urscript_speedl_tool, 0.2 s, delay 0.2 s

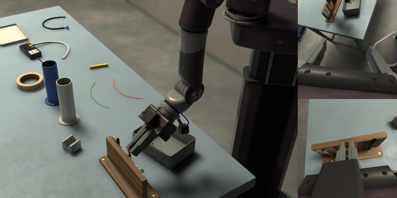R -35 733 792, -67 62 -42, -53 0 85, 8. L 408 557 699, -70 67 25, 64 42 64, 94. Camera 839, 0 58 81, 100 -1 0

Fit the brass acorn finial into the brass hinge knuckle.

speedl(in_tool([-0.005, 0.002, 0.002, 0.00, 0.00, 0.00]), a=5) # right
rq_move(254) # right
speedl(in_tool([0.000, 0.000, 0.000, 0.00, 0.00, 0.00]), a=5) # left
rq_move(0) # left
